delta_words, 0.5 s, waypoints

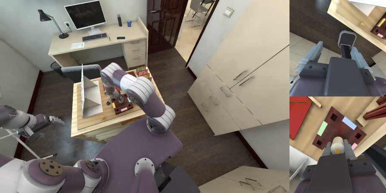R -231 796 429, 8 98 19, 93 -1 -35, 39. L -505 547 109, 0 100 0, 79 0 61, 94. Base. Head -38 60. Camera 912, 0 87 50, 100 0 0

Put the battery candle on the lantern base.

R down 12 away 2 tipnear 1 tipleft 1 close 12 L right 0 B500500500 E501500
